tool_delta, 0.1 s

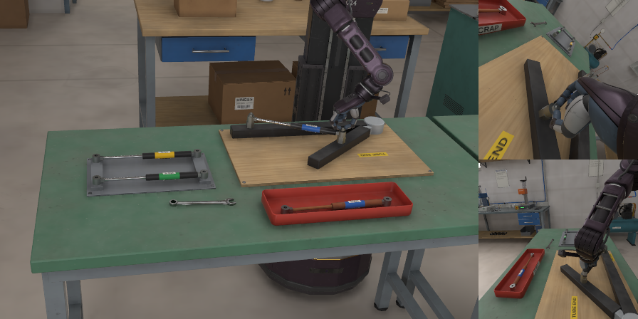R 359 774 1629, 0 100 0, -99 0 -12, 2, tips 13 28 90, 15 50 91, 6 36 54, -8 33 49, -18 34 44. Base. Camera 843, 3 48 88, 100 -6 0

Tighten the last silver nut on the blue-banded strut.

R503502500500500479503t500497500i499503500m500500500r500500501l500499501 B500500500
